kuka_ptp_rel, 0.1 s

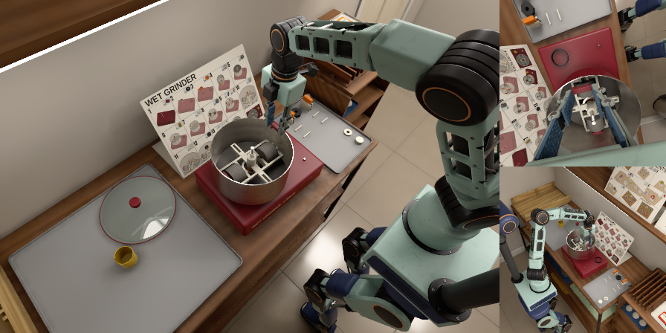R joints -50 30 -53 100 27 64 81, 501 83 267, 0 0 -100, -100 5 0, 38. Torso joints 398. Base. Camera 158 552 926, 37 -40 -84, -69 -72 4

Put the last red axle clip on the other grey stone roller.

PTP_REL {A1 0.78, A2 1.25, A3 1.21, A4 1.25, A5 1.28, A6 -2.27, A7 -0.91}
GRIP(25.9)
